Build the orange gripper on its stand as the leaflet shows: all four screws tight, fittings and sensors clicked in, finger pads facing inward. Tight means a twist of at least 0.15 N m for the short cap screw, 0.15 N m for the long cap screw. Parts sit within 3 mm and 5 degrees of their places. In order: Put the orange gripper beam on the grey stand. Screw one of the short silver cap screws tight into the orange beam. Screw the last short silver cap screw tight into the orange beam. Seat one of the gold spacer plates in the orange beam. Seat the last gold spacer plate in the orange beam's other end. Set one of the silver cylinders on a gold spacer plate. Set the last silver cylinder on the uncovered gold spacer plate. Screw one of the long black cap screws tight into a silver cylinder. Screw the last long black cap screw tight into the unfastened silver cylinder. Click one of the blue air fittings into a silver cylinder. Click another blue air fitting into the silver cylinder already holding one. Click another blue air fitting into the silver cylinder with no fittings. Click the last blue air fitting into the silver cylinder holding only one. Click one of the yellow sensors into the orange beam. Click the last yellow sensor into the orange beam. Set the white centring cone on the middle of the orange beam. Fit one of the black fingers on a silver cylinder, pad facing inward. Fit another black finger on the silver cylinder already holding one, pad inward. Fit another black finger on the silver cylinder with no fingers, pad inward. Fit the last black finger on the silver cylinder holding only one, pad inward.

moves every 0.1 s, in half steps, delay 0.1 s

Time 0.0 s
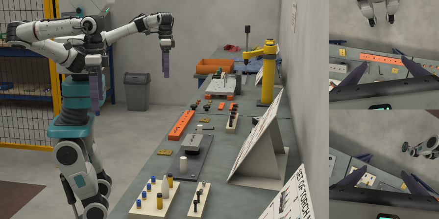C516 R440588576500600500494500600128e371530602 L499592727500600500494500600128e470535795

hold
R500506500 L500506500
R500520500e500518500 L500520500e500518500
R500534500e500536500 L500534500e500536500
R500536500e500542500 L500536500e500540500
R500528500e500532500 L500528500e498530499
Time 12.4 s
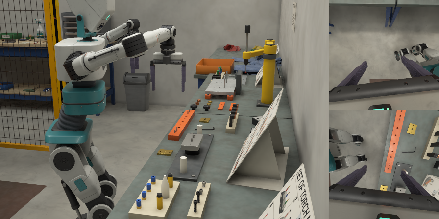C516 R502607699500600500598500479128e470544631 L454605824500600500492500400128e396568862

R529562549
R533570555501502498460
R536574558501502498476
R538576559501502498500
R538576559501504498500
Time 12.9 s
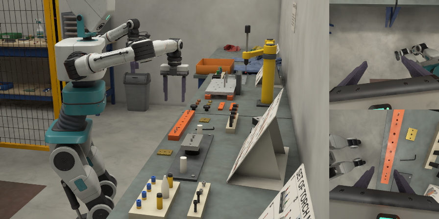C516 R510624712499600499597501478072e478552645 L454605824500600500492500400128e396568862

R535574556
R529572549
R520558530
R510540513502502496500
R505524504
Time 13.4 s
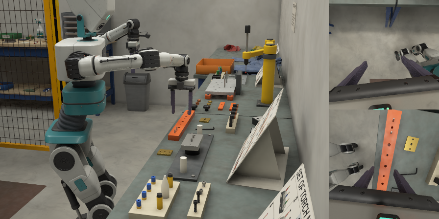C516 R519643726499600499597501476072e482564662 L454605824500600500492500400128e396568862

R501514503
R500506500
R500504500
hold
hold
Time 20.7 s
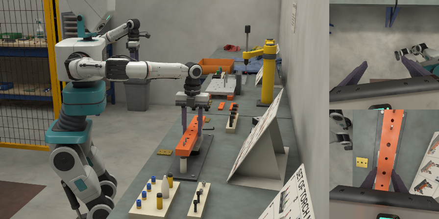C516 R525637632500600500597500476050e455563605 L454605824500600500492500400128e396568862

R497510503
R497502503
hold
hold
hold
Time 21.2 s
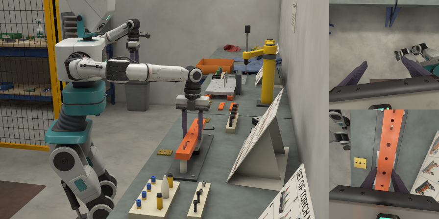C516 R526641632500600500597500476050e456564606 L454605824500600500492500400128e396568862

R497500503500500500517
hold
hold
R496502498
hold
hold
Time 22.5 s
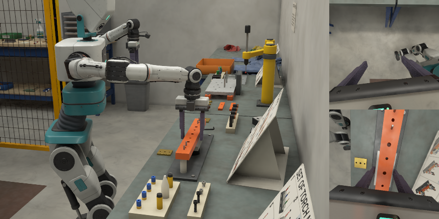C516 R525641632500600500597500476067e455564605 L454605824500600500492500400128e396568862

hold
R500478500
R497458503
R483450515500496500500
R468452526500494500500
R464464530500496500500
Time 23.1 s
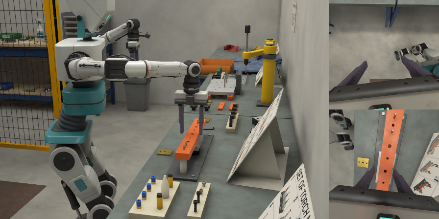C516 R524634634500600500597500477067e454562605 L454605824500600500492500400128e396568862

R469478528500496500500
R482490516
R493498506
hold
hold
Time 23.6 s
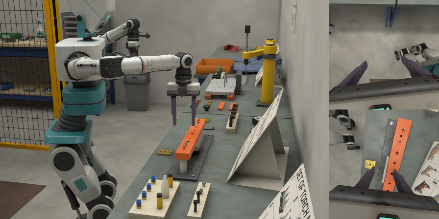C516 R517628639501600500598499480067e451560602 L454605824500600500492500400128e396568862

hold
B500500495
B500500486
B500500477
R499500497 B500500468
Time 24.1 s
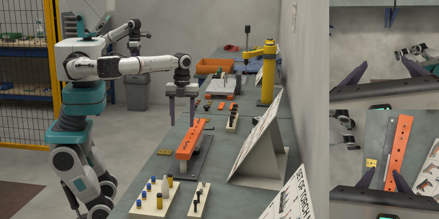C516 R515628636501600500597499477067e449560601 L456605822500600500489500401128e399568862

L501500498 B500500459
B500500451
B500500444
B500500437
R499500497 L503500499 B500500432
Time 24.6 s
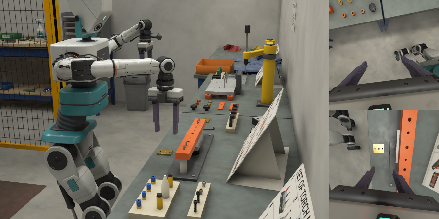C516 R496628614501600500592499460067e427560593 L474605808500600500471500404128e422568858

B500500428
B500500424
B500500422
B500500422
B500500422
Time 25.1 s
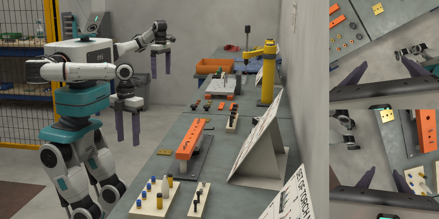C516 R460628587501600500576499435067e388560587 L495605780500600500444500417128e459568843

B500500423
B500500426
B500500430
B500500435
B500500440
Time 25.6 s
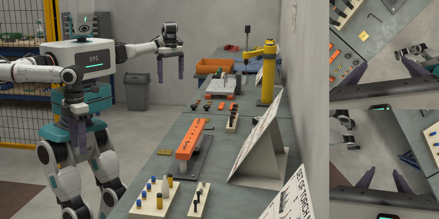C516 R418628572501600500554499416067e349560593 L506605747500600500423500436128e491568817

L499500502 B500500447
R502500501 B500500455
B500500463
B500500472
B500500481
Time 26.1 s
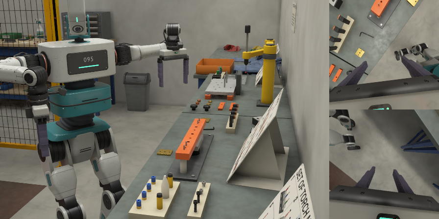C516 R391628570501600500538499408067e324560604 L509605726500600500413500451128e507568796

R502500501 L501500503 B500500491
B503500500
B512500509
R503500499 B525500518
B536501526
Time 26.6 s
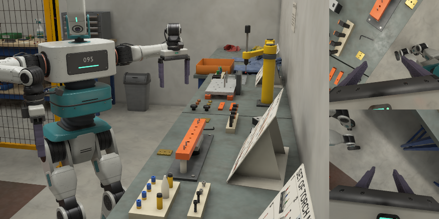C516 R392628567501600499538499407067e323560603 L510605723501600500412500452128e510568792

L503502499 B546502533
R503500499 B554502538
B559502542
R503502499 B561502545
B562503546
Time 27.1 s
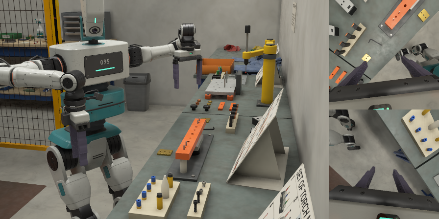C516 R433628547501600500551500414067e357560575 L528605718501600500420500440128e516569787

B560503544
B556502541
B550502536
B542501530
B531501523
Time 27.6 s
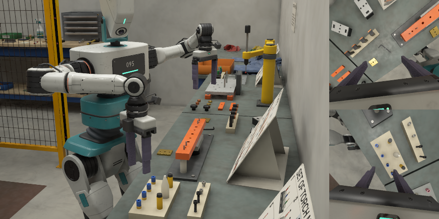C516 R481628533500600500564500423067e403560548 L548605717500600500431500428128e526569783

B520500515
R496498500500500500500 L498498499500500500500 B508500506
L498498499
hold
hold
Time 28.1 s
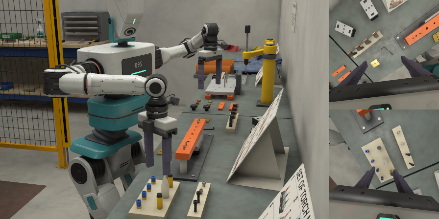C516 R492628531500600500566500425067e418560541 L552605717500600500434500425128e529568781

hold
hold
hold
R516504509500500500463
R534512518500498500500
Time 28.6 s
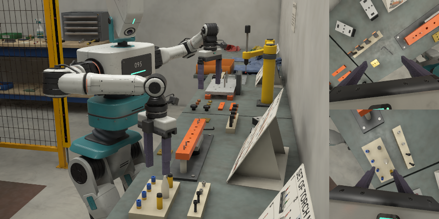C516 R492628531500600500566500425067e417560541 L552605717500600500434500425128e529568781

R554518527
R568522535500496500500
R579524539500494500500
R584526544
R585528544499496497500
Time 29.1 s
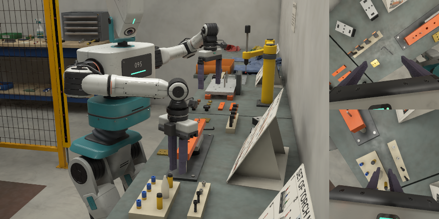C516 R510634540499600500569501428030e433561542 L552605717500600500434500425128e529568781

R583530541499494497500
R570542536500494500500
R554552527
R529548514499498497500
R507534503
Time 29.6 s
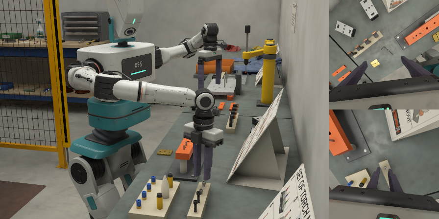C516 R529645549499600501572501430030e454566550 L552605717500600500434500425128e529568781

R498522499
R498512499
R500506500
R500504500
hold
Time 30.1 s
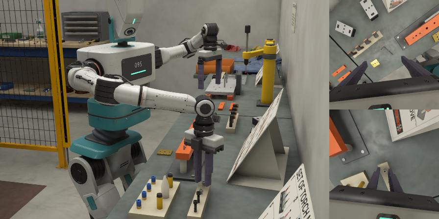C516 R529650549500600500572500431030e455569550 L552605717500600500434500425128e529568781

hold
hold
R503500499
R505500498
hold
hold
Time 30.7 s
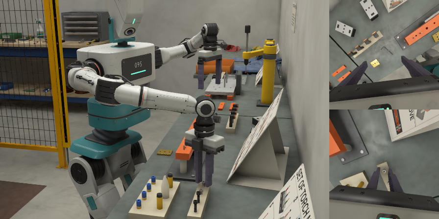C516 R530650549500600500572500431030e455569550 L552605717500600500434500425128e529568781

hold
R500500500500500500470
hold
hold
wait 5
R500480500e502484501
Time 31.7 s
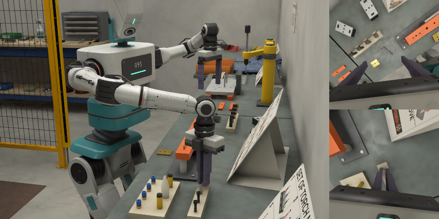C516 R530650549500600500572500431012e455569550 L552605717500600500434500425128e529568781

R501458503
R499440517500496500500
R499434534500492500500
R500444563499490502500
R499460586501488503500
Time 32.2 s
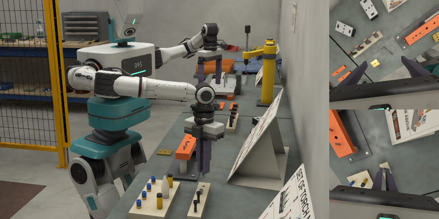C516 R530638553501600500574499433012e454563550 L552605717500600500434500425128e529569781

R500470600502486501500
R499476601502486501500
R500478600500484500500
R499480601500484500500
R497478601502484501500e530478526
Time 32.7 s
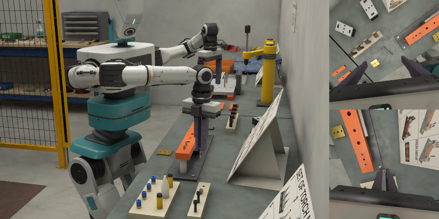C516 R529630579500600499582499443012e459557554 L552605717500600500434500425128e529569781

R497478601502482501500
R499480601502482501500
R499480601502484501500
R500478600500484500500
R500478600500484500500
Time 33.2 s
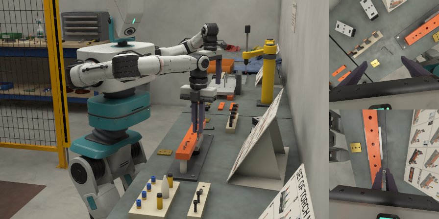C516 R529624608500600500591500457012e469552563 L552605717500600500434500425128e529568781

R499480601502484501500
R500482600503484499500
R499490597501486498500
R498500588500488500500
R499516560502492501500
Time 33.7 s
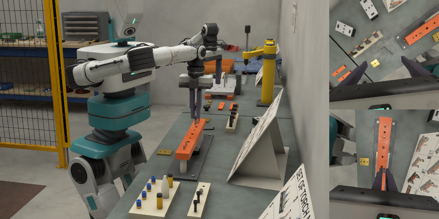C516 R529619636500600500596500472012e480549578 L552605717500600500434500425128e529568781

R500526530503496499500e510506517
R501522509
R500512500
R500508500
hold
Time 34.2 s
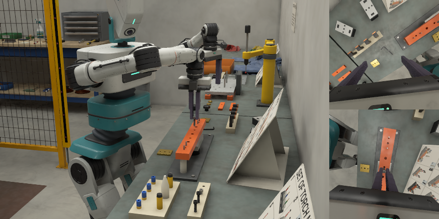C516 R529623644500600500597500476012e484550584 L552605717500600500434500425128e529569781

R501502498
hold
hold
hold
R500506500
R501510498
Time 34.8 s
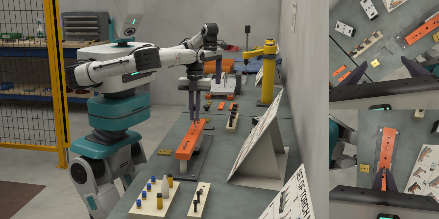C516 R529624644500600500597500476012e484551584 L552605717500600500434500425128e529569781

R501512498
R500514500
R500514500
R500512500
R500508500
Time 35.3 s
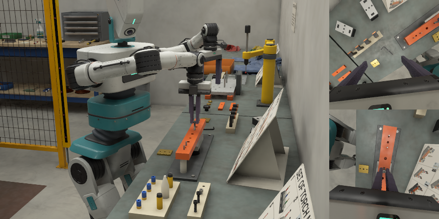C516 R529628644500600500597500476012e484552584 L552605717500600500434500425128e529569781

hold
hold
hold
R500518500
R500534500
R500528500
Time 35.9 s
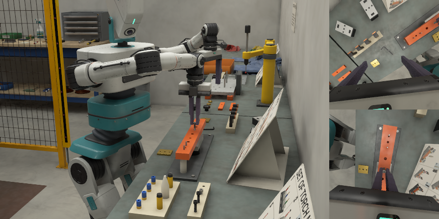C516 R529630644500600500597500475012e484554583 L552605717500600500434500425128e529569781

R499514502
R500506500
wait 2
R500504500500500500510
R500504500500500500503
R499504491
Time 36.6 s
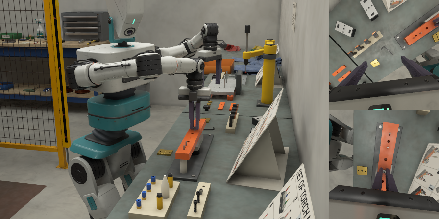C516 R529634644500600500597500475012e485556584 L552605717500600500434500425128e529569781

R499506476
R505504487
R515502526
R511500546
R503498534
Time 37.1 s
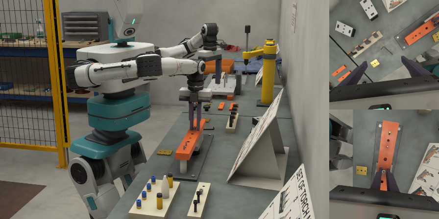C516 R529635645500600500597501476016e485557584 L552605717500600500434500425128e529569781

R488498502
R478500465
R481500451
R495500465
R512500498
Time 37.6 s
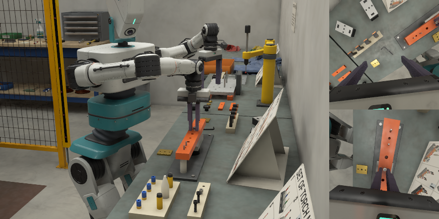C516 R528635641501600501597499475015e484556581 L552605717500600500434500425128e529569781

R522500535
R516500550
R502500536
R488500502
R478500465
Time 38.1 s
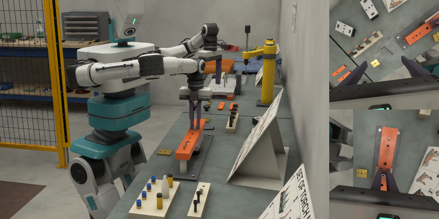C516 R529635648500600500597500476015e487557587 L552605717500600500434500425128e529569781

R482500460
R498500490
R505500513
hold
R501500503
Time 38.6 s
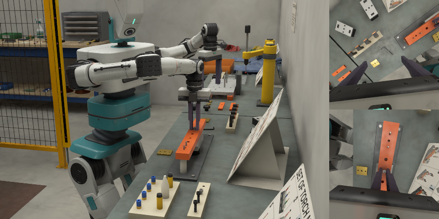C516 R529635644500600500597500476015e485557583 L552605717500600500434500425128e529569781

hold
hold
R501500483
R501500472
R509500504
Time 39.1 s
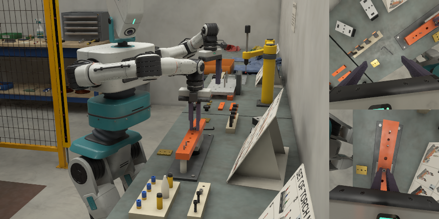C516 R529635642500600501597500476015e485557582 L552605717500600500434500425128e529569781

R519500538
R511500546
R495500522
R482500482
R480500455
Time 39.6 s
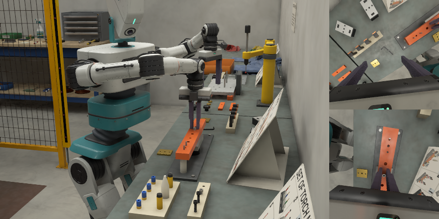C516 R529635648501600501597500476016e487557586 L552606717500600500434500425128e529569781

R489500454
R505500478
R516500518
R519500547
R510500548
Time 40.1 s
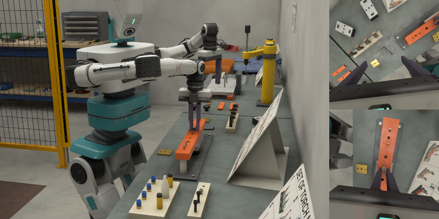C516 R529635643499600500597501476016e484557582 L552605717500600500434500425128e529569781

R495500522
R484500482e489488480
R480500455
R489500454
R505500478
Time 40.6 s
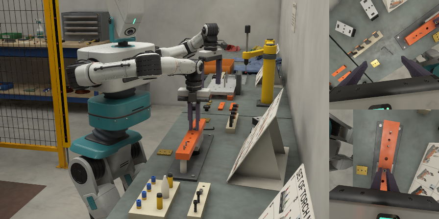C516 R528635642501600501597499475016e484556582 L552605717500600500434500425128e529568782

R516500518
R519500547
R511500546
R495500522
R482500482
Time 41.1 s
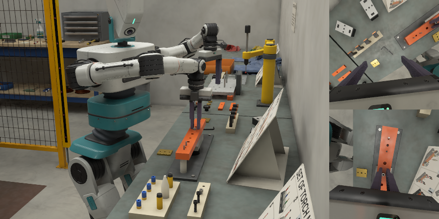C516 R530635648499600500597501476015e487557587 L552605717500600500434500425128e529568781

R481500453
R488500452
R505500478
R518500518
R519500547
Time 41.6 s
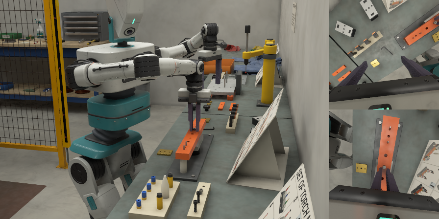C516 R528635640500600500597500475016e483556580 L552605717500600500434500425128e529568781

R510500548
R494500524
R482500486
R480500455
R488500452
